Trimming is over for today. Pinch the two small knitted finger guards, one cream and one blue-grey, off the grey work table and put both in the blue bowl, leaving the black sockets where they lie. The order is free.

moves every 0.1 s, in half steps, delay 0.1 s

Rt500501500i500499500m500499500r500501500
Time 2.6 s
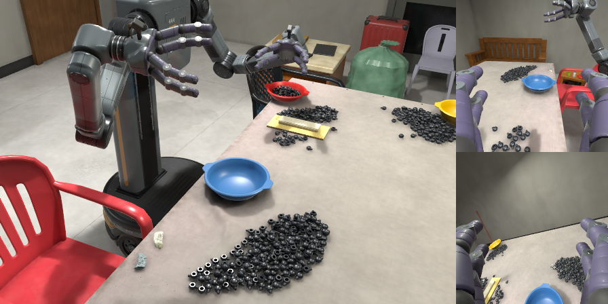C533 R484591497599507486484539409151t522413676i522587676m478587676r478413676e394676557 L552642626471507404404502529151t522588676i522412676m478412676r478588676e502692749

R496510498499502502500t500509500i500491500m500491500r500509500
R490524493500506504500t500512500i500488500m500488500r500512500
R483544485500510509500t500511500i500489500m500489500r500511500
R474564479499514513500t500508499i500490499m500490499r500510499
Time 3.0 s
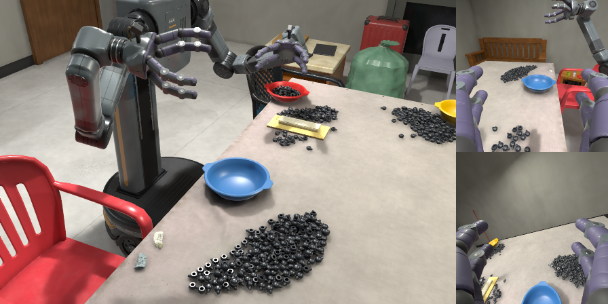C533 R483595496598509483481539410135t522423676i522577676m478577676r478423676e394677559 L552642626471507404404502529151t522588676i522412676m478412676r478588676e502692749

R469578477499516517500t500505500i500489500m500489500r500511500
R466588473500518520500t500505500i500489500m500489500r500511500
R465592471500520520500t500506500i500488500m500488500r500512500
R465594471499520522500t500508500i500489500m500489500r500511500
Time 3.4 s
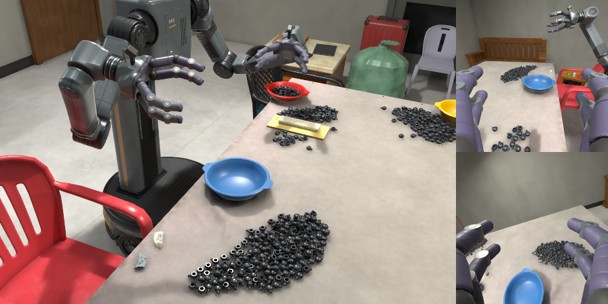C533 R476613490593521471465535413115t522430676i522564676m478564676r478435676e388682567 L552642626471507404404502529151t522588676i522412676m478412676r478588676e502692749

R465594471499520522500t500508500i500489500m500489500r500511500e477522549
R464594472500520520500t500508500i500488500m500488500r500512500
R465594471500520520500t500509500i500488500m500488500r500512500
R465594471499522522500t500509500i500488500m500488500r500512500
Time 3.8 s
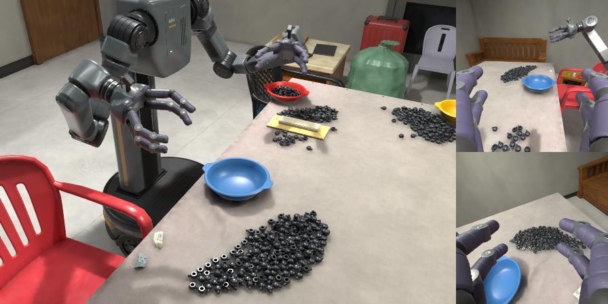C533 R468635483584534457448527419091t522440676i522551676m478551676r478449676e383687578 L552642626471507404404502529151t522588676i522412676m478412676r478588676e502691749

R467594471499522522500t500509500i500488500m500488500r500512500
R471594473500520520500t500509500i500489500m500489500r500511500e485512542
R474596470498520519500t500511500i500495500m500495500r500505500e490512540
R477600469497520521500t500512500i500496500m500496500r500504500e489510537
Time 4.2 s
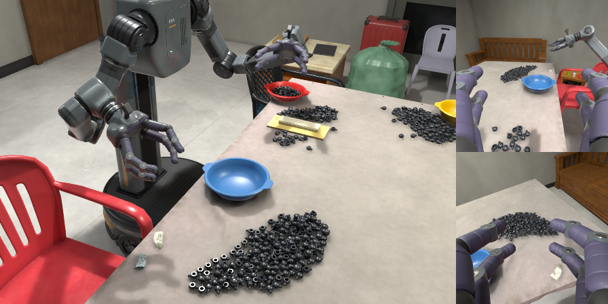C533 R460656476570545445432518429066t522452676i522537676m478537676r478463676e378690588 L552642626471507404404502529151t522588676i522412676m478412676r478588676e502691749

R479600470499520522500t500512500e490506531
R482598472500522520500t500503499i500492498m500492498r500508498e495506526
R490594473501520518500t500510497i500481495m500481495r500519495e502506521
R498588477499518517500t500502500i500501500m500501500r500499500e507506514
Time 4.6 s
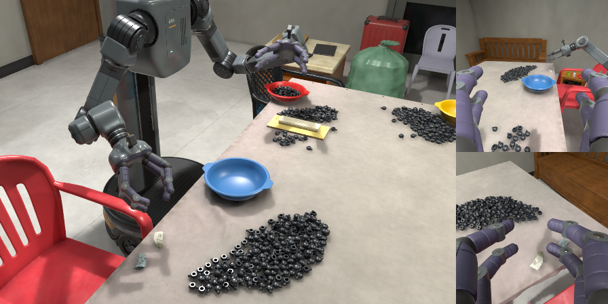C533 R456678469553554435420506440050t522463676i522532675m478532675r478468675e377691595 L552642626471507404404502529151t522588676i522412676m478412676r478588676e502692749

R501574478499512511500e508506510
R503560484e507506508
R505544489e506504505
R503532493i500501500m500501500r500499500e505504504
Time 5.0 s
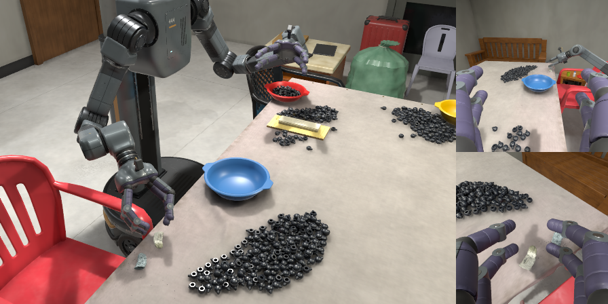C533 R456693464545557431416500445049t522465676i522534676m478534676r478466676e378693598 L552642626471507404404502529151t522588676i522412676m478412676r478588676e502691749

R504518495
hold
R500500500499500502500
hold
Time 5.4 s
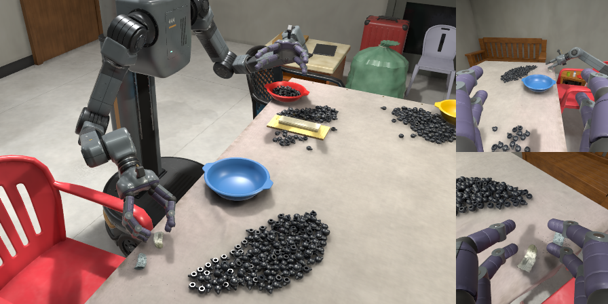C533 R456697464545557431416500445050t522465676i522534676m478534676r478466676e379693598 L552642626471507404404502529151t522588676i522412676m478412676r478588676e502692749

Rt500501500
R499500502t500509500i500491500m500491500r500509500
R499502506t500512500i500488500m500488500r500512500
R498504508t500501500i500498500m500498500r500502500
R498506508t500508498i500488497m500488497r500512497
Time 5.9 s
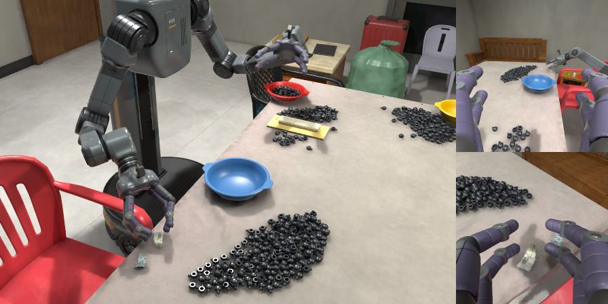C533 R456697464545557431416500445036t522473676i522528676m478528676r478472676e378693599 L552642626471507404404502529151t522588676i522412676m478412676r478588676e502692749

R498508508t500503500i500497500m500497500r500503500
R498508508t500510498i500488497m500488497r500512497
R498506508t500516495i500478492m500478492r500522492
R501508507t500503499i500495499m500495499r500505499
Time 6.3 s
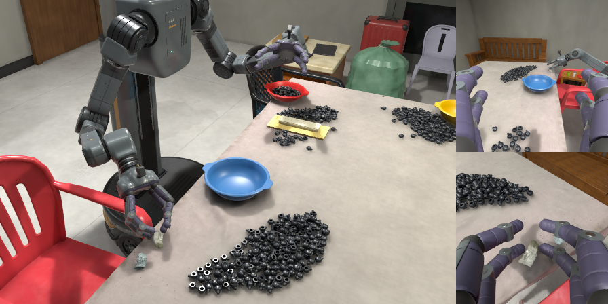C533 R456698466545557431416500445023t522479675i522521675m478521675r478479675e378693601 L552642626471507404404502529151t522588676i522412676m478412676r478588676e502692749

R502510505t500494502i500508503m500508503r500492503
R501510503
R500508500
R500508500t500498501
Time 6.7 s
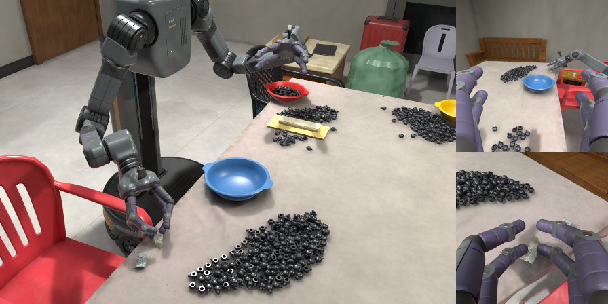C533 R456700467545557431416500445020t522479675i522519675m478519675r478481675e378694602 L552642626471507404404502529151t522588676i522412676m478412676r478588676e502692749

R501510498
R503510497
R503510497
R501510498
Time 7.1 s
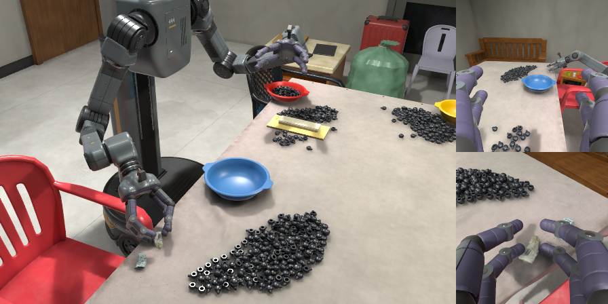C533 R456702467545557431416500445026t522477676i522522675m478522675r478478675e378694602 L552642626471507404404502529151t522588676i522412676m478412676r478588676e502692749

R501510498
R502508496
R502512496r500499501
R502516496m500501501e509506504
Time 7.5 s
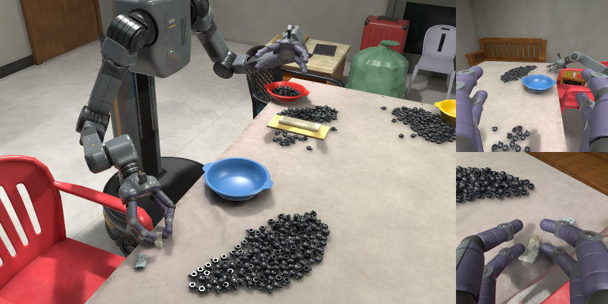C533 R457704466545557431416500445026t522477676i522522675m478522675r478478675e378694602 L552642626471507404404502529151t522588676i522412676m478412676r478588676e502692749

R500502500e500500500
hold
Rr500498501
hold
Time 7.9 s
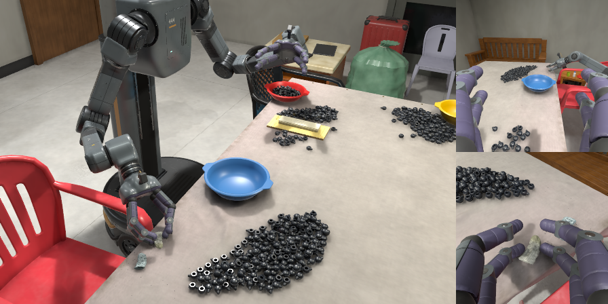C533 R457704466545557431416500445026t522477676i522522675m478523676r478478676e378694602 L552642626471507404404502529151t522588676i522412676m478412676r478588676e502692749

hold
hold
R499506502r500498501
R499508502t500504500i500497500m500496500r500503500
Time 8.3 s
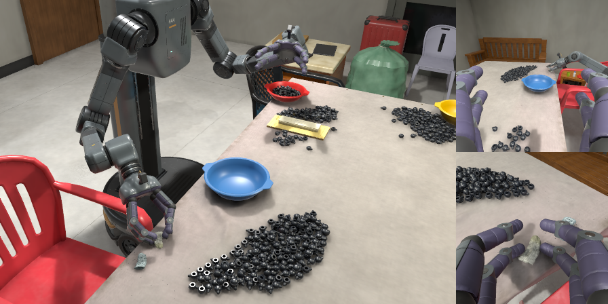C533 R457704466545557431416500445026t522477676i522522675m478523676r478478676e378694602 L552642626471507404404502529151t522588676i522412676m478412676r478588676e502692749

R500510500t500505500i500496500m500495500r500505500
Rt500505500m500494500r500505500
Rt500505500i500496501m500494500r500506500
R498510499t500505500i500496501m500494500r500506500
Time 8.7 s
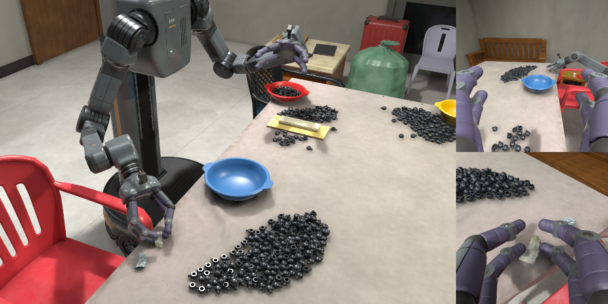C533 R457704466545556431416500445018t522482676i522519675m478520676r478480676e378694602 L552642626471507404404502529151t522588676i522412676m478412676r478588676e502691749

Rt500505500i500496500m500493499r500506499
Rt500505500i500494500m500493499r500507499
Rt500505500i500494500m500493499r500507499
Rt500505500i500495500m500494500
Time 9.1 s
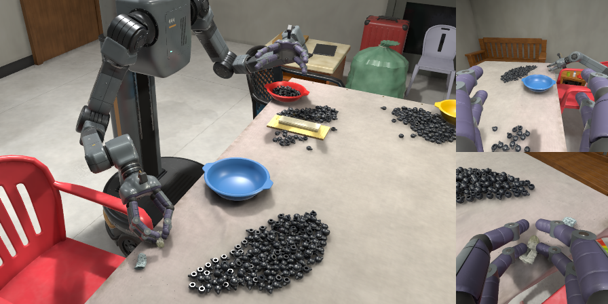C533 R457704466545556431416500445008t522488676i522515676m478515676r478482677e378694603 L552642626471507404404502529151t522588676i522412676m478412676r478588676e502692749

Rt500505500i500494500m500494500r500507499
Rt500505500i500494500m500494500r500507499
Rt500505500i500494500m500493499r500507499
Rt500506499i500493499m500493499r500507499
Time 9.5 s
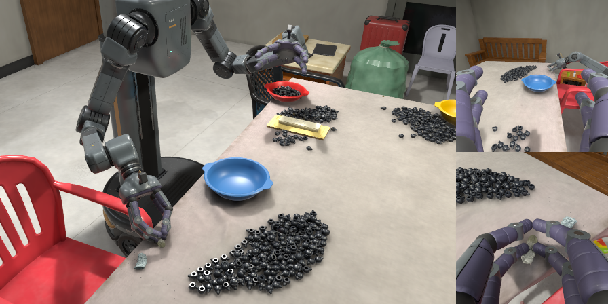C533 R457704466545556431416500445000t522493677i522509677m478509677r478486677e378694603 L552642626471507404404502529151t522588676i522412676m478412676r478588676e502692749

Rt500505499i500492498m500493499r500507499
Rr500507499
Rr500507499
Rt500505498i500493497m500495498r500504498
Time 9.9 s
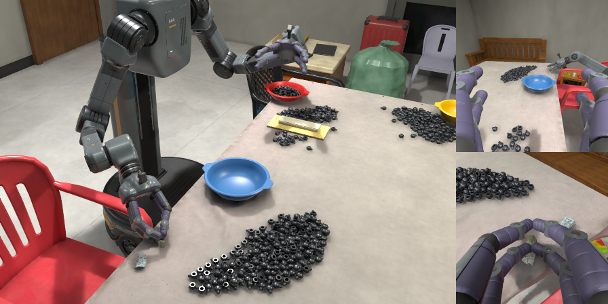C533 R456704466545556431416499445000t522494678i522509678m478507677r478489677e378694603 L552642626471507404404502529151t522588676i522412676m478412676r478588676e502692749

Rt500512495i500484493m500486493r500513494
Rt500520490i500471485m500473486r500525487
Rt500528483i500460475m500463476r500536478
Rt500529483i500458473m500462475r500538477
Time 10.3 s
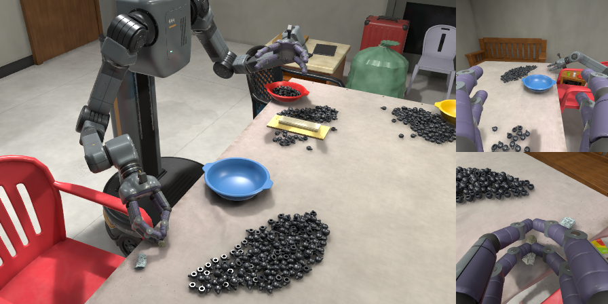C533 R457704466545556431416499445000t522495677i522508678m478506677r478491676e378694603 L552642626471507404404502529151t522588676i522412676m478412676r478588676e502692749

Rt500528483m500462475r500537477
hold
hold
R500500500
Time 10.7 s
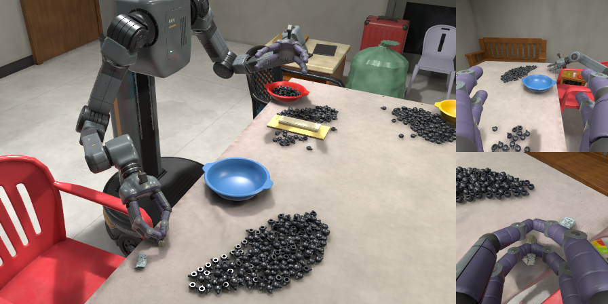C533 R457704466545556431416499445000t522496677i522508678m478505676r478491676e378694602 L552642626471507404404502529151t522588676i522412676m478412676r478588676e502692749

R500490500
R502468501
R505448504
R510438511
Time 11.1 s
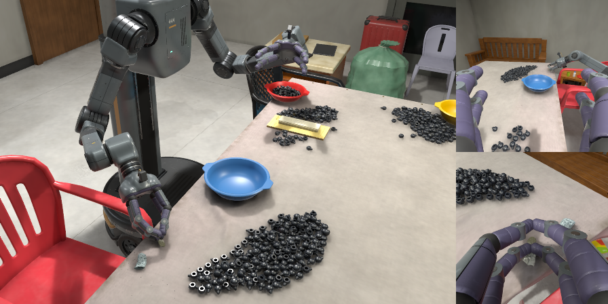C533 R457701466545557431416500445000t522496677i522508678m478505676r478491676e377693601 L552642626471507404404502529151t522588676i522412676m478412676r478588676e502692749

R514438517e507500485
R518450519
R518464519
R510480511
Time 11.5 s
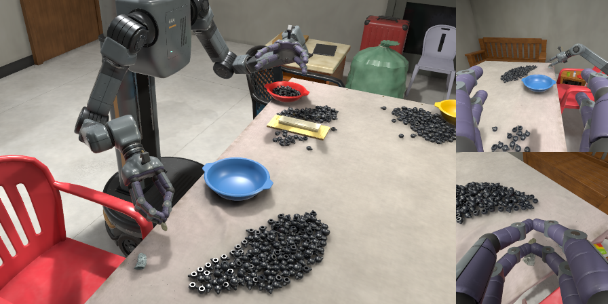C533 R460688470545557431416500445000t522496677i522508678m478505676r478491676e378693598 L552642626471507404404502529151t522588676i522412676m478412676r478588676e502692749

hold
hold
hold
hold
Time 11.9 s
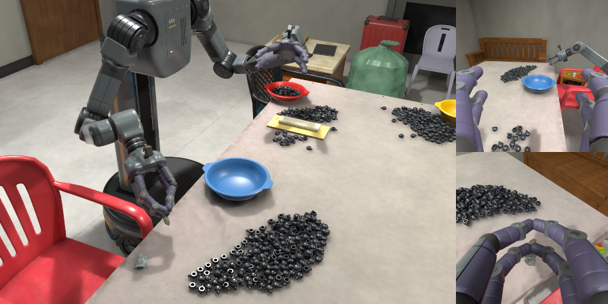C533 R461686471545557431416500445000t522496677i522508678m478505676r478491676e378693598 L552642626471507404404502529151t522588676i522412676m478412676r478588676e502692749

hold
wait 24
R510494511500498500500
R523488526502494501500
R534480540502490501500
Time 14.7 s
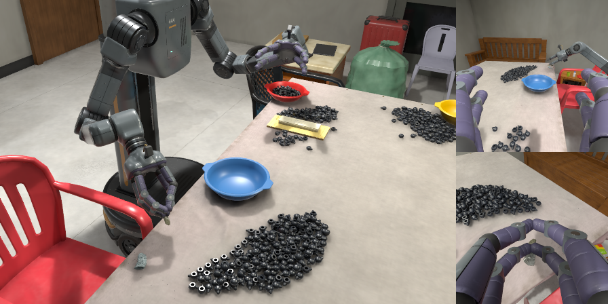C533 R462686472545557431417500445000t522496677i522508678m478505676r478491676e378693598 L552642626471507404404502529151t522588676i522412676m478412676r478588676e502692749

R544474551502488501500e501500498
R553476562503486503500e503500497
R561478568503484503500e503500495
R564484571504482502500e502500492
